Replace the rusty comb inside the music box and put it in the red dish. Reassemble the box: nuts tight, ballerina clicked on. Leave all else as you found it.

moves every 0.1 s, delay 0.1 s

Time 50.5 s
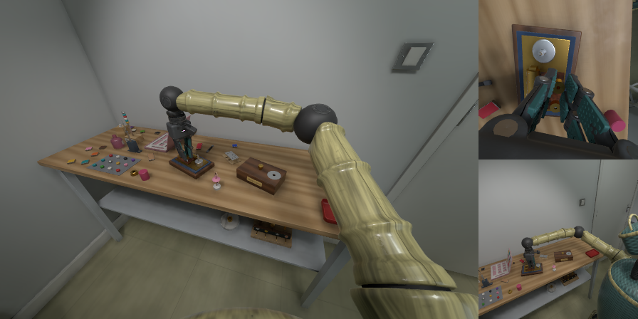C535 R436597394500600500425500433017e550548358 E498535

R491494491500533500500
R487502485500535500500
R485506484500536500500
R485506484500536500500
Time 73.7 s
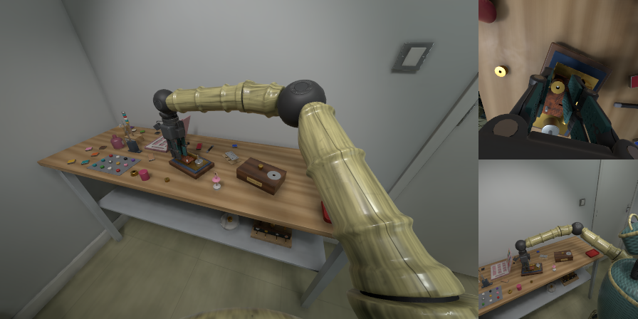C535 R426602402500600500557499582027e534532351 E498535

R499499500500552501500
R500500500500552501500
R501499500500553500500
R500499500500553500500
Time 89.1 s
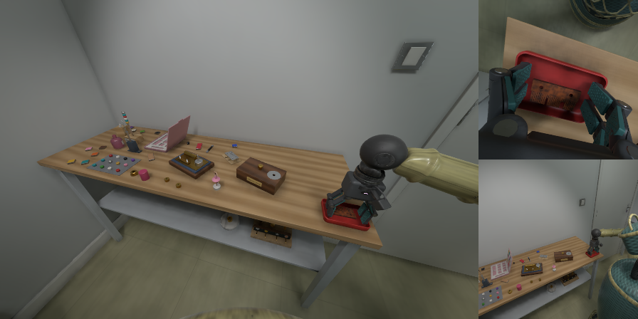C535 R582610330500600500404500526087e678571259 E498535

R484466513500507500500e491482528
R470478525499509500500e485477545
R461490533499509500500
R458496535500508500503
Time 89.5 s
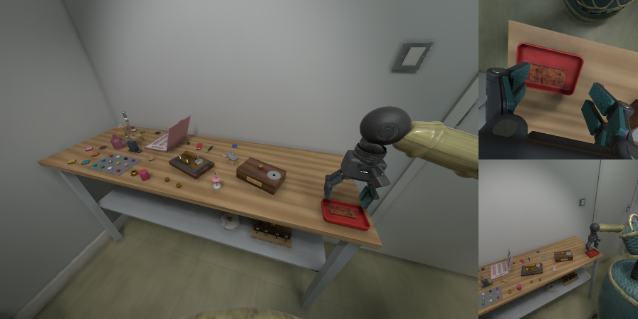C535 R576596335500600500407500536090e674564271 E498535

R457499535501507500500
R457500535500507500500
R457500535500508500500
R458500535501508500503e467485546
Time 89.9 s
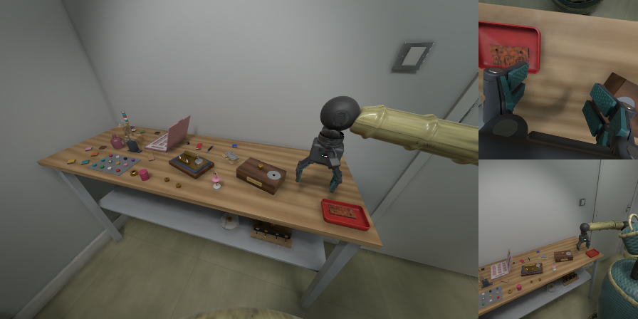C535 R557595351500600499412501547093e662552293 E498535

R458500535501507500500e467488543
R457501536501507501500e464488541
R457500536501508501500e462488539
R457500535501508500503e461489537
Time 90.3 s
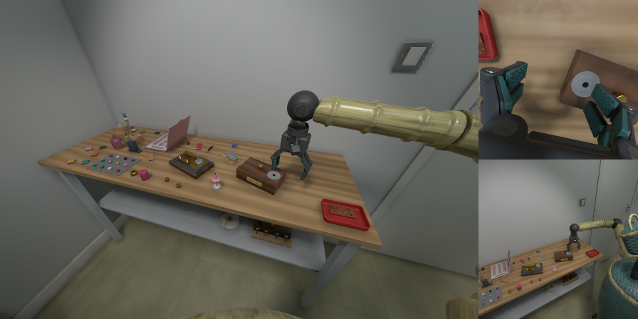C535 R539595366500600499417501556096e646546313 E498535

R458501535501508500500e460491535
R458501536501507501500
R458500536501507501500
R457500536501508500503
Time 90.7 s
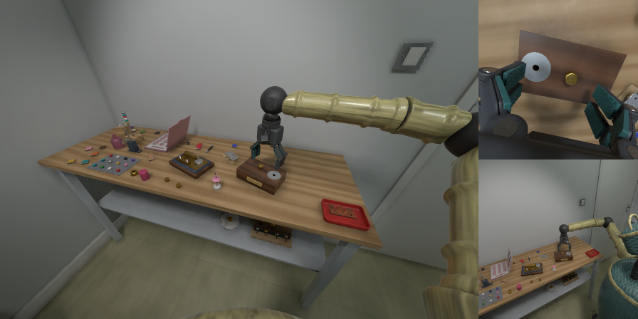C535 R521595381500600499425501566099e629541328 E498535

R457501536501508500500
R458501535501507500500
R458500535501507501500
R458500536502508501503e454501522
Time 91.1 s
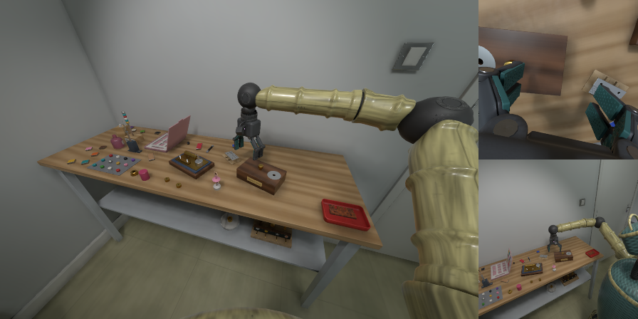C535 R502595396501600499433501574102e608538341 E498535

R459503535502508500500e453504521
R462506533501508500500
R474514523501507500500
R487519511501505500500
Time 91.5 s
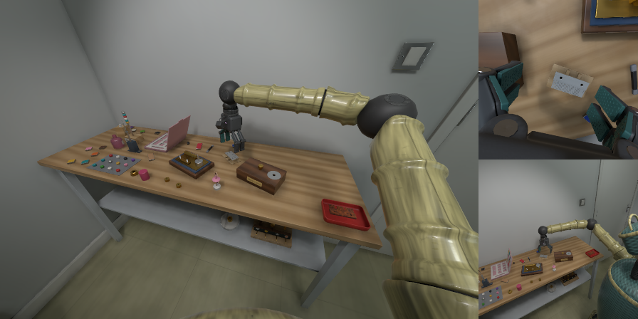C535 R484596411500600499442501582105e588539350 E498535

R497514504
hold
hold
hold
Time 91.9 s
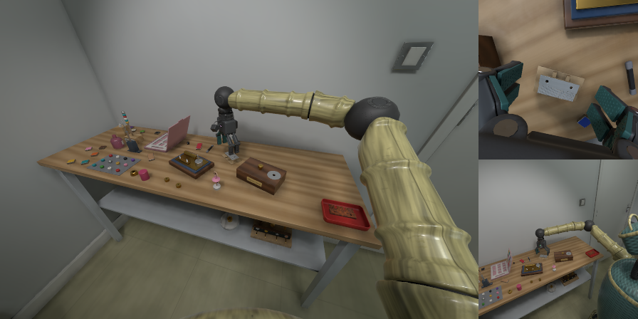C535 R481602414500600500446501584105e584542351 E498535

R500511502501500500495
R500523504500500500490
R500527504
R499523503500500501497
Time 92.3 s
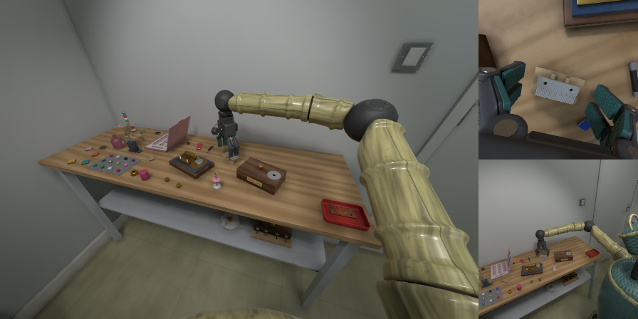C535 R481607415500600500446500584095e584544352 E498535

R499518501
R500514501
R500508501
R500503500
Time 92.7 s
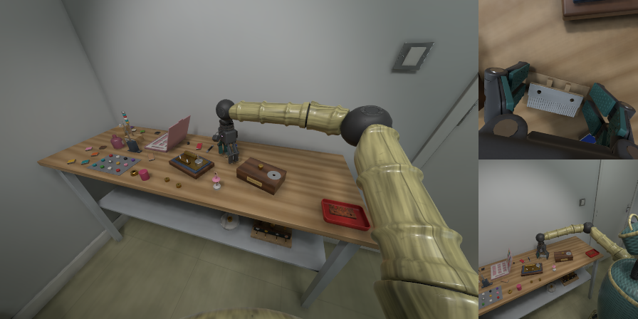C535 R481615416500600500446500584092e584548353 E498535

hold
R500500499500500500479
hold
hold
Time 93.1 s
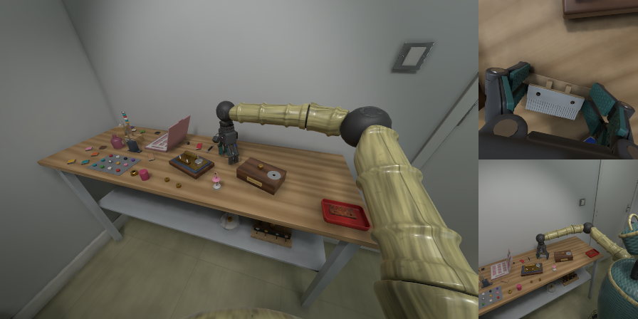C535 R481616416500600500446500584091e584548353 E498535

hold
hold
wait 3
R500490500
R500479500500499500500
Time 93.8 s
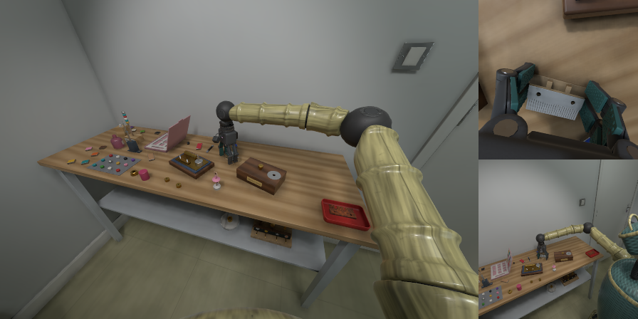C535 R481616416500600500446500584079e584548354 E498535

R500464500501496500500
R497455499501494500500
R488452495500493500500
R477458491500492499500
